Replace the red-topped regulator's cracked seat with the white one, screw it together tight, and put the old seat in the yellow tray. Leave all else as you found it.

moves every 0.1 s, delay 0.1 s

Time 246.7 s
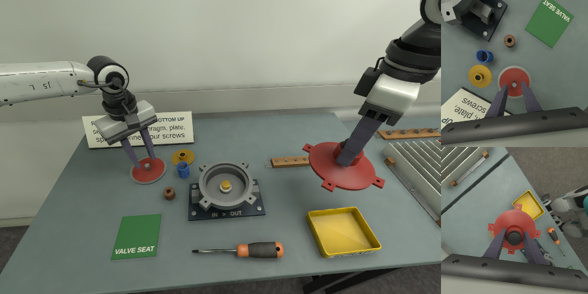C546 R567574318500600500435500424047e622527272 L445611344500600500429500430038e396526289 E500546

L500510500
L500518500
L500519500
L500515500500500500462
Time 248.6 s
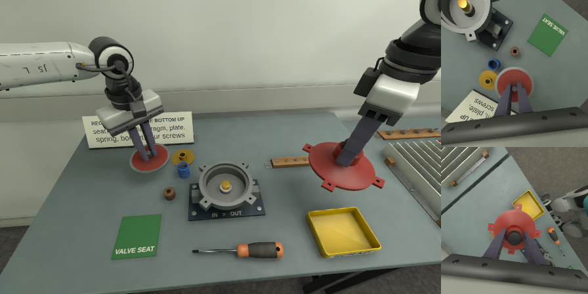C546 R567574318500600500435500424047e622527272 L453599341500600500429500430015e399521289 E500546

L544488481e522491510
L546493480e525493511
L547497480e528494511
L547499480e531495511
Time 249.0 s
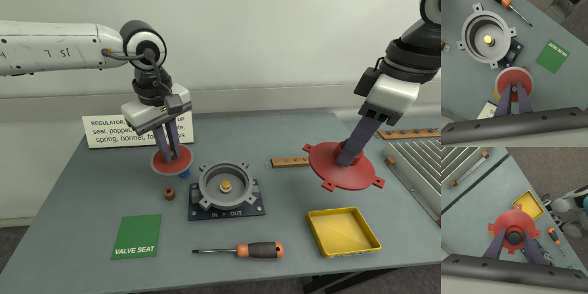C546 R567574318500600500435500424047e622527272 L472593332499600500429499430015e409516294 E500546

L547500480
L546500480
L541501482
L535502485
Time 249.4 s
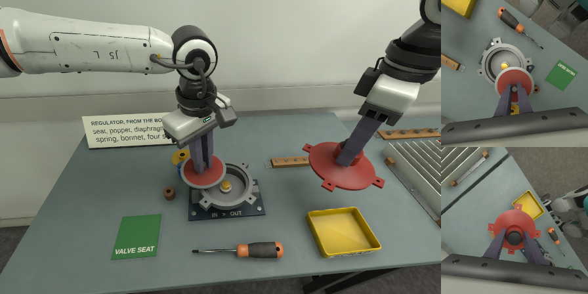C546 R567574318500600500435500424047e622527272 L493593323499600500429499430015e423514298 E500546

L524504490
L513506494
L505505498
L501503500
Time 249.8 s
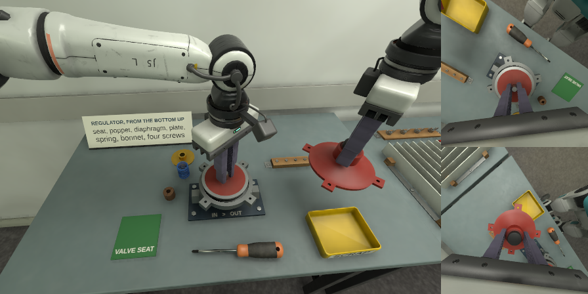C546 R567574318500600500435500424047e622527272 L504595318499600500429500430015e432515300 E500546

hold
L499501500
hold
hold
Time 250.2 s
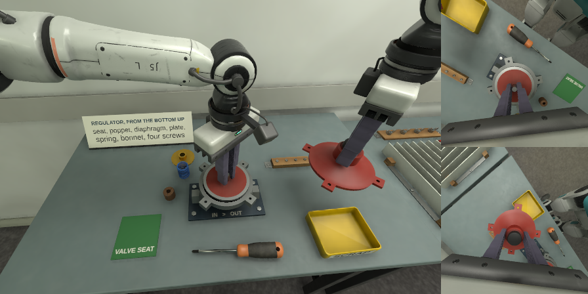C546 R567574318500600500435500424047e622527272 L504596318500600500429500430015e433515300 E500546

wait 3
L499501500
L500503500
L500504500
L500503500
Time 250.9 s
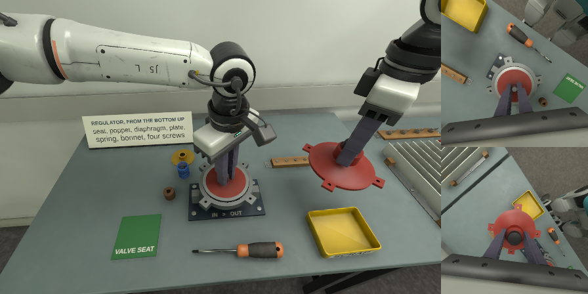C546 R567574318500600500435500424047e622527272 L504597318500600500429500430015e433516300 E500546

hold
L500500499
hold
hold
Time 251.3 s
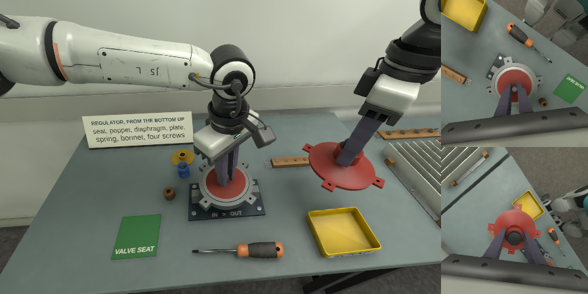C546 R567574318500600500435500424047e622527272 L504597318500600500429500430015e433516300 E500546

L500503500
L500505500
hold
L500501500500500500524
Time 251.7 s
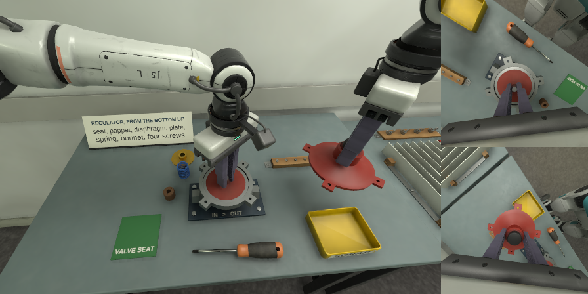C546 R567574318500600500435500424047e622527272 L504599318500600500429500430015e433517301 E500546

hold
hold
hold
hold
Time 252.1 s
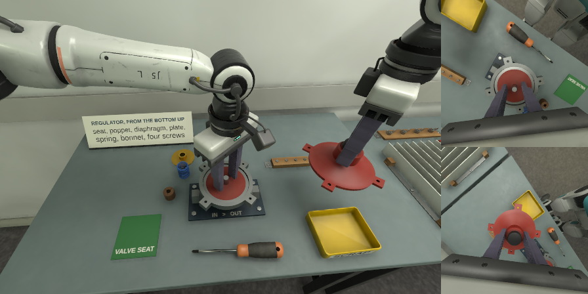C546 R567574318500600500435500424047e622527272 L504599318500600500429500430039e433517301 E500546

hold
L500490500
L499481501
L495481505
L489486511
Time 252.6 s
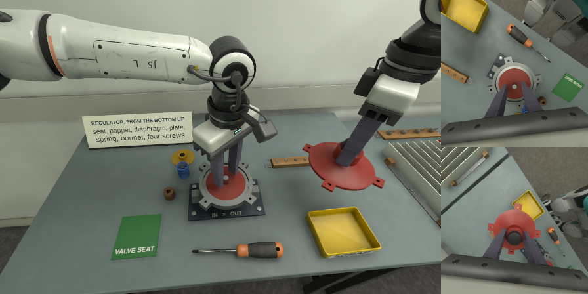C545 R567574318500600500435500424047e622527272 L504594319500600500429500430039e432515300 E500546

L480491522
L472496532500500500510e483500497
L466500537
L464501539
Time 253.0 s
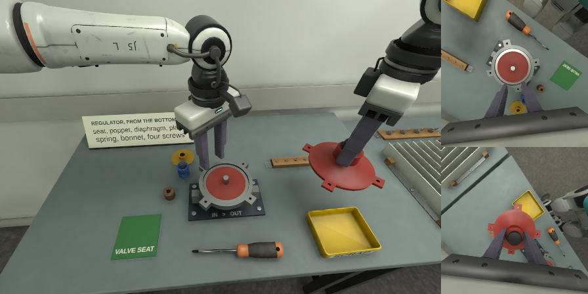C546 R567574318500600500435500424047e622527272 L492591332500600500429500430039e425515299 E500546

L464504540
L464508539
L467517536
L472526532
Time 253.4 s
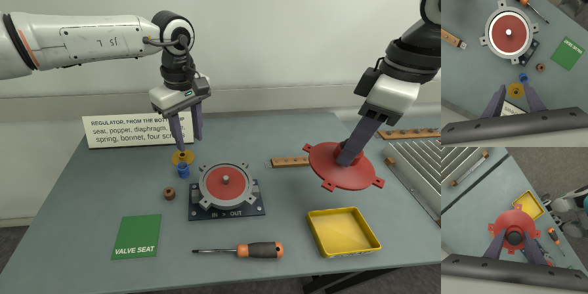C546 R567574318500600500435500424047e622527272 L478593347500600499429500430049e421518299 E500546

L480534522
L488537513
L495530506
L499520502
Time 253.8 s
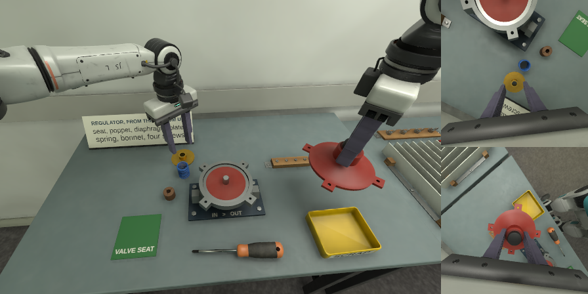C546 R567574318500600500435500424047e623527272 L470608355500600499429499430049e421527300 E500546

L500510501
L500505500
hold
L500501500
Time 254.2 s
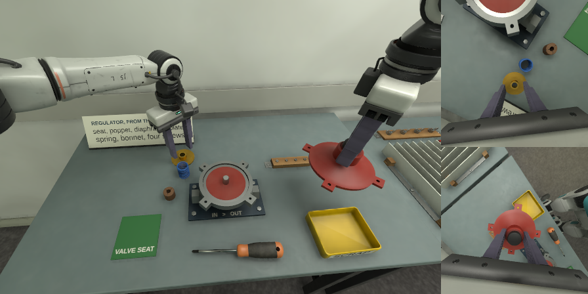C546 R567574318500600500435500424047e622527272 L470612356500600500429500430049e422530301 E500546

hold
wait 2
L499507500
L499514501
L499516501
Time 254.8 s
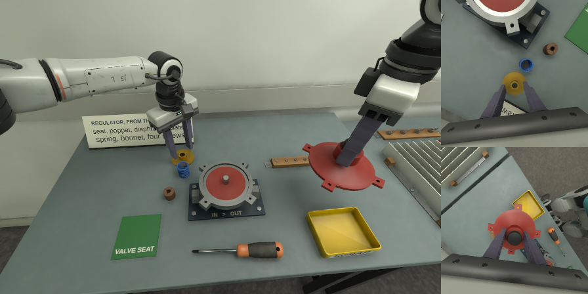C545 R567574318500600500435500424047e622527272 L470615356500600500429500430049e422532301 E500546

L500513500500500500460
L500508500500500499460
L500503500500500499460
hold
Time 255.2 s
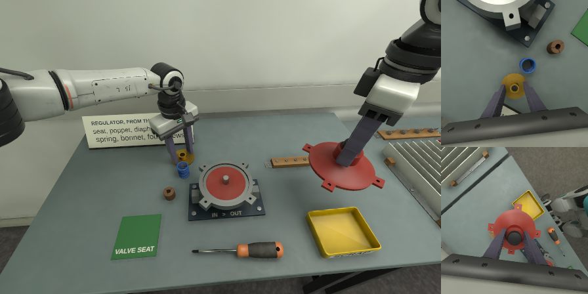C546 R567574318500600500435500424047e622527272 L470619356500600500429500430047e422534301 E500546

L500500500500500500463
hold
hold
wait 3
L500492499
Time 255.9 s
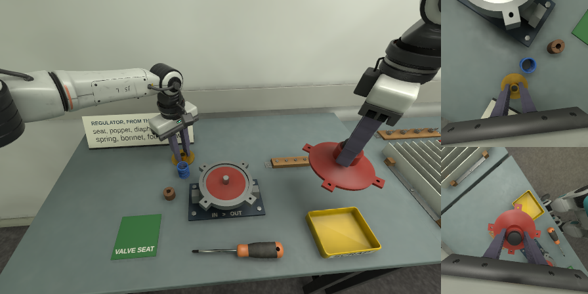C546 R567574318500600500435500424047e622527272 L470619356501600500429500430024e422534301 E500546

L500482499
L501469499e499479499
L504459497e499476498
L509454491e498477497
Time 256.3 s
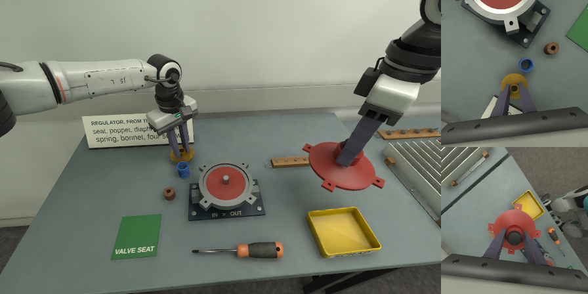C546 R567574318500600500435500424047e623527272 L470612356501600500429500430024e421529300 E500546

L514455483e498476496
L521463475
L528473469
L533485464
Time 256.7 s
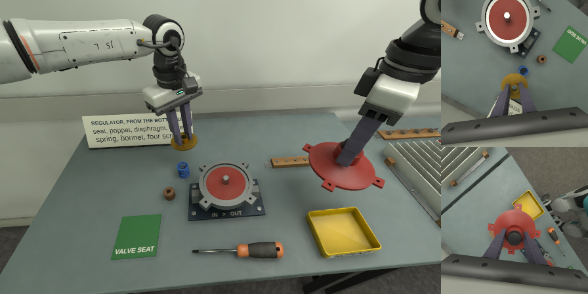C546 R567574318500600500435500424047e622527272 L476593349501600500429501430024e420519299 E500546

L535494462
L536499461
L535499461
L532501464
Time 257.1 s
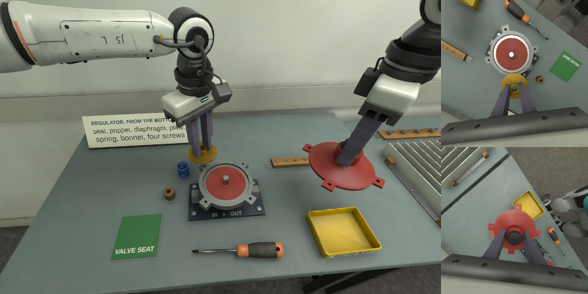C546 R567574318500600500435500424047e622527272 L491589333500600500429500430024e424515299 E500546

L528502469e517494501
L519504479
L510505488
L504505495
